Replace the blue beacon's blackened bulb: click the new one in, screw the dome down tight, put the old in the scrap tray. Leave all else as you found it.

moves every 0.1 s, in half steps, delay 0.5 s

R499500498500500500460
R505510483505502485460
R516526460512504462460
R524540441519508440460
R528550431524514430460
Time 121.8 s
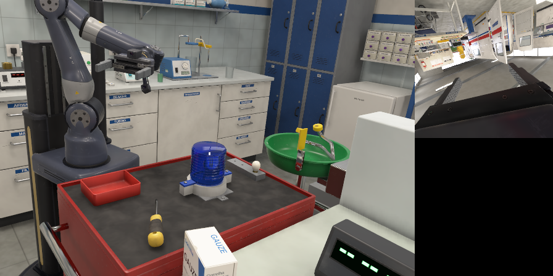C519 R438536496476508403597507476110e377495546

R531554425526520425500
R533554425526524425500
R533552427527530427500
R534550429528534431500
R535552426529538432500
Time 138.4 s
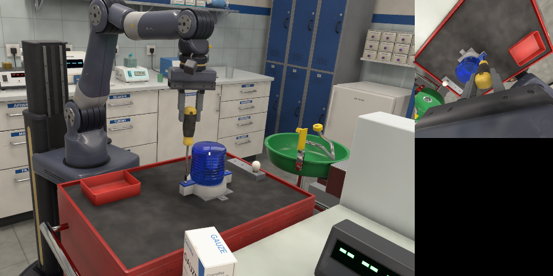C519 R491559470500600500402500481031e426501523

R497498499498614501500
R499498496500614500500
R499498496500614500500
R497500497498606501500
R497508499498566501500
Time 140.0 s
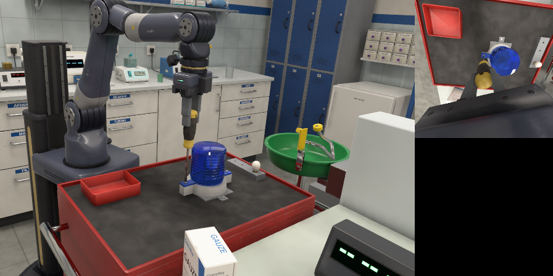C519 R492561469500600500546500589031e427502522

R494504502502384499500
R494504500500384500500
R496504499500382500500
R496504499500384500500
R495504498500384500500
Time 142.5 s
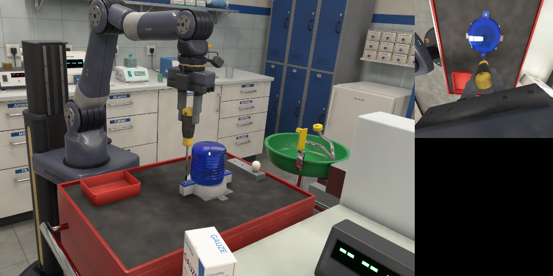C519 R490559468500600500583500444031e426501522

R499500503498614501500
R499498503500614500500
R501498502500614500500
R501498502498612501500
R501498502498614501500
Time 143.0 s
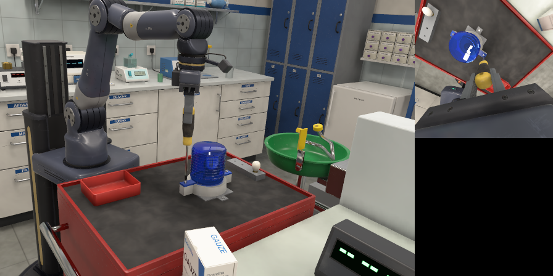C519 R490559469499600500491500400031e426501523

R501498502500616500500
R502498499500614500500
R501500497499612503500
R502500499499614503500
R502498499498614501500
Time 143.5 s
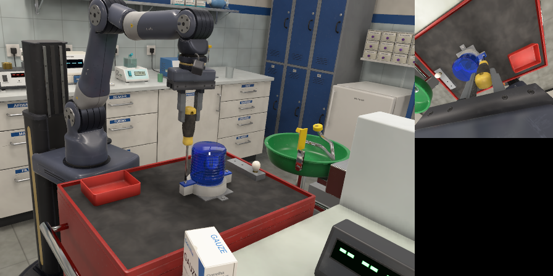C519 R491559470500600500408500460031e426501523

R499498498498612501500
R499498496498612501500
R499498496498614501500
R497498497498614501500
R497500499498606501500
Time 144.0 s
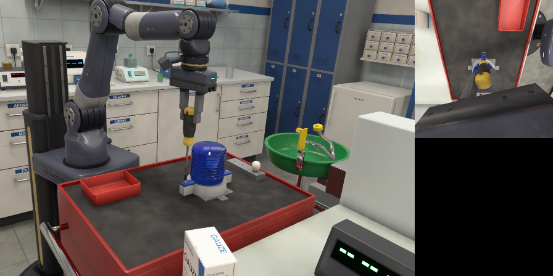C519 R492559470499600500422499563031e427502523

R497506499500568500500
R498514501
hold
R498504501500500500500
hold
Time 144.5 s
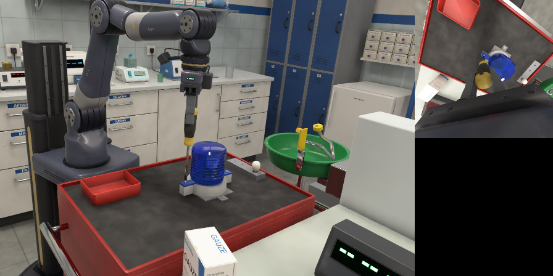C519 R492559469500600500518500598031e427502522

hold
R499504503500452500500
R499504503500404500500
R497504503502384499500
R497504503502384499500
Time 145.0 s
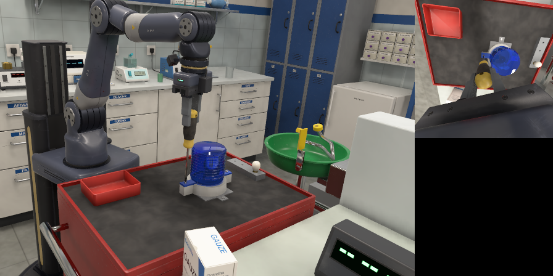C519 R492561469500600500546500589031e427502522

R497504503500384500500
R497504503500384500500
R494504502502386499500
R494504500502384499500
R494504500500382500500
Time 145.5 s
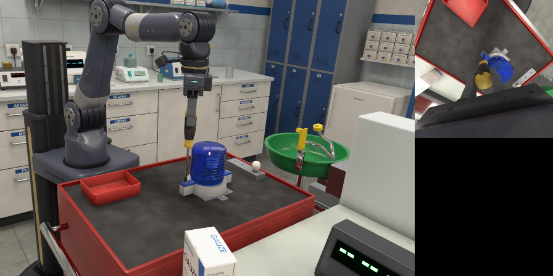C519 R492561469500600500492500600031e427502522

R496504499500384500500
R495504498500384500500
R495504498500384500500
R495504498499386498500
R495504498499384498500
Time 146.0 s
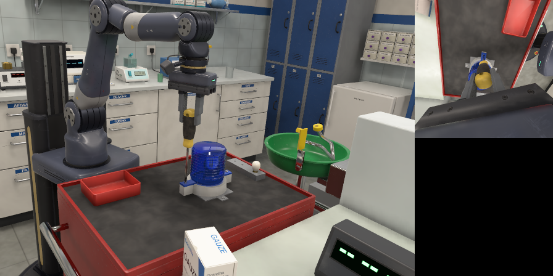C519 R491560470500600501405500530031e426501523

R496504495499384498500
R498504494500382500500
R499504496499384498500
R499504496499386498500
R501504496499386498500
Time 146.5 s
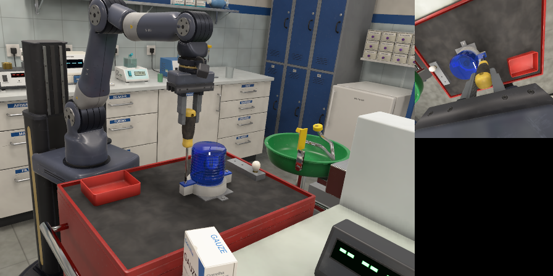C519 R490560470500600501428501431031e426501523

R501504496499382498500
R501504497499382498500
R501502497499392498500
R501494497499430498500
R499488498500482500500
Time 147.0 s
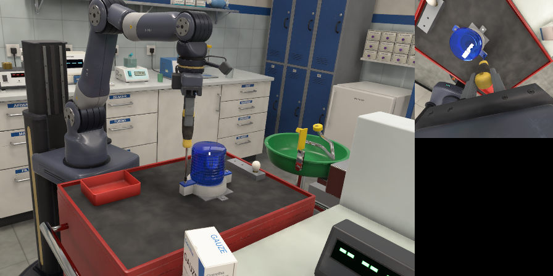C519 R490560469500600501527501404031e426501523

R498488501500542500500
R497494503498590501500
R495496504498610501500
R497498503498614501500
R497498503500614500500
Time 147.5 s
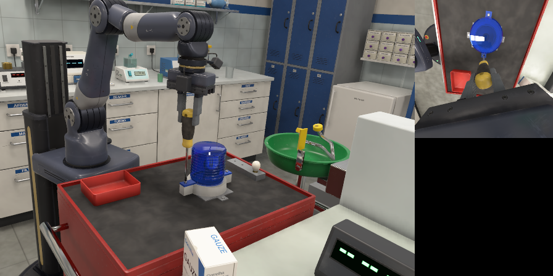C519 R491560468499600500590501456031e426502522

R499500503500612500500
R499498503498614501500
R499498504499616503500
R499498504500612500500
R501500502500612500500
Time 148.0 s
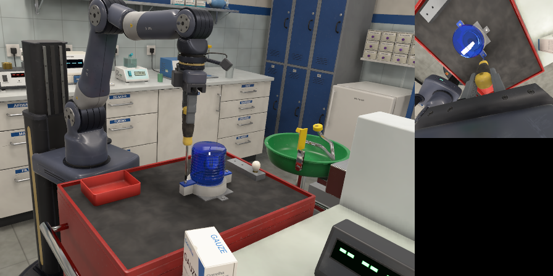C519 R490559469500600500523500403031e426501523

R501498502498612501500
R501498502498614501500
R501498502500616500500
R502500499500616500500
R501500497499614503500
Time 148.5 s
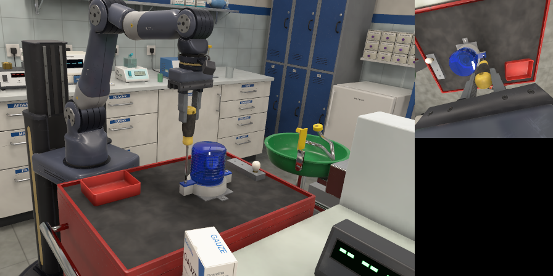C519 R491559470500600500425500434031e426501523

R502498499499614503500
R502498499498614501500
R499498498498614501500
R499498496498616501500
R499498496498612501500
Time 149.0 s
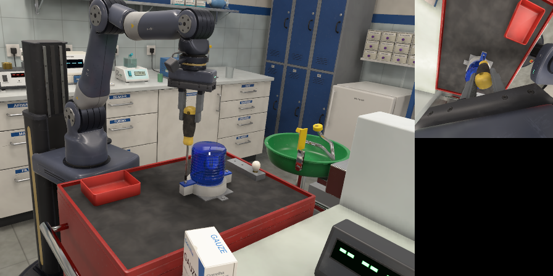C519 R491559470500600500406500534031e426501523

R497498497498612501500
R497500497498606501500
R497506499500566500500
R498514501500524500500
R498510501
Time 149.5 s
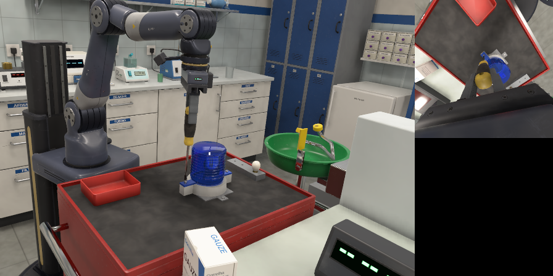C519 R492559469500600500486500599031e427502522

hold
R498504501500500500500
hold
R498504501500492500500
R498504501500452500500
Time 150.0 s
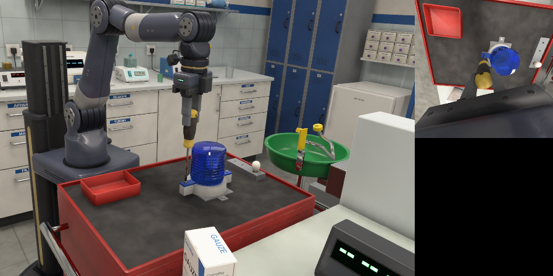C519 R492560468500600500546500589031e427502522

R499504503502408499500
R499504503502386499500
R497504503500384500500
R497504503500384500500
R495504504500384500500
R494504502502384499500
R494504500502384499500
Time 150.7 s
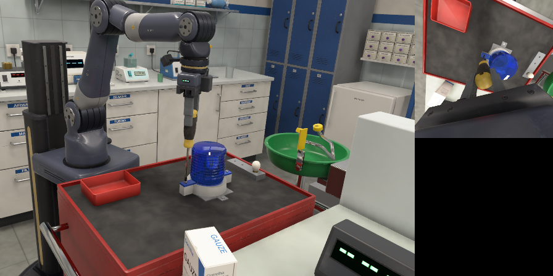C519 R492560469500600500513500599031e427502522

R496504499500382500500
R494504500500384500500
R496504499500382500500
R495504498500382500500
R495504498500384500500
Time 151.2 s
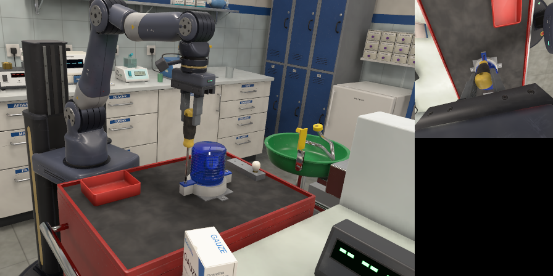C519 R492560470500600500419500559031e426501523

R494504496499386498500
R496504495499384498500
R498504494499382498500
R499504496499384498500
R499504496499384498500
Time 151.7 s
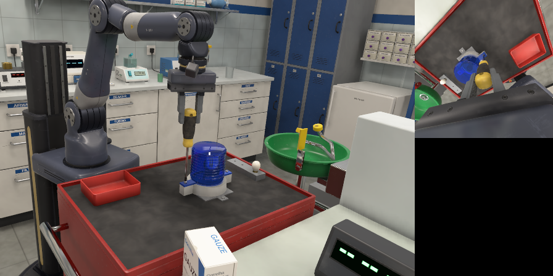C519 R491560470500600501406500466031e426501523

R501504496499382498500
R501504496499382498500
R501504497499384498500
R501502497499392498500
R501494497499432498500
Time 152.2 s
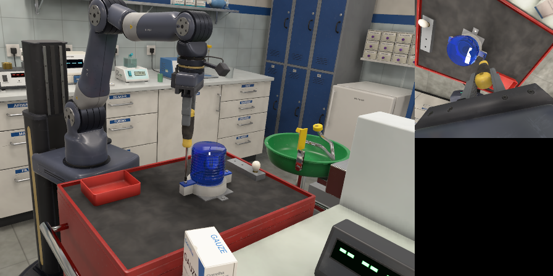C519 R490560469500600501495501400031e426501523

R499488498500482500500
R498488501498542501500
R497494503498590501500
R497496503500610500500
R497498503500614500500
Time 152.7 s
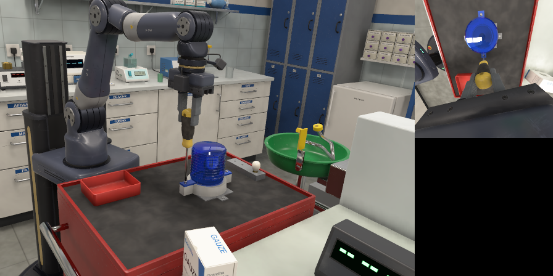C519 R490560468499600500585501447031e426502522

R497498503498612501500
R498498505498614501500
R498498505500614500500
R499500503500612500500
R501500502499612503500
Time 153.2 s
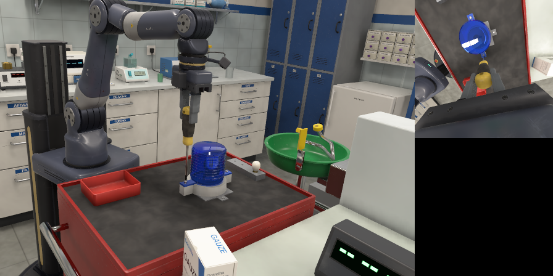C519 R490559468500600500552500415031e426501523

R501498502499614503500
R501498502498616501500
R501498502500612500500
R501498502500614500500
R502500499498614501500
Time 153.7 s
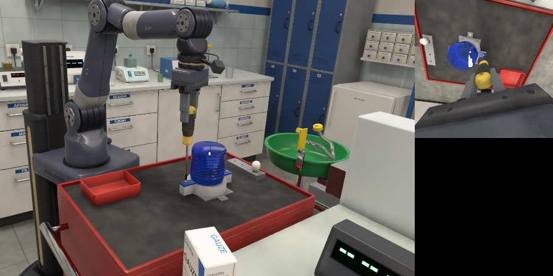C519 R490559469500600500450500413031e425501523

R502500499498614501500
R502498499498614501500
R499498498498614501500
R499498498498614501500
R499498496500614500500
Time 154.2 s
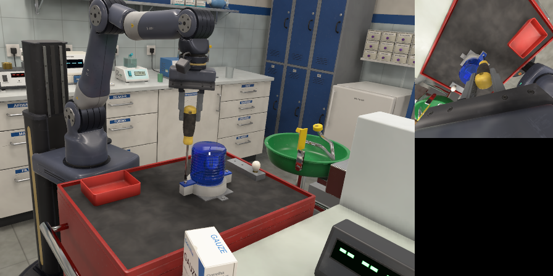C519 R491559470500600501400500502031e426501523

R499498496500614500500
R499498496498616501500
R497500499499608503500
R497506499500566500500
R497514499
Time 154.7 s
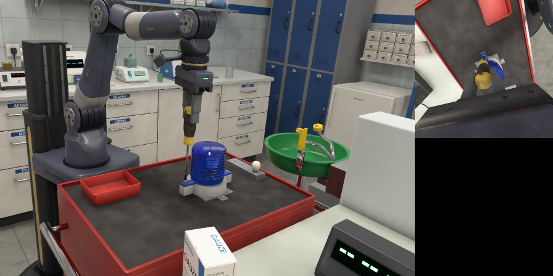C519 R492559469500600500455500589031e427502523

hold
R498504501500500500500
hold
hold
R499504503500452500500
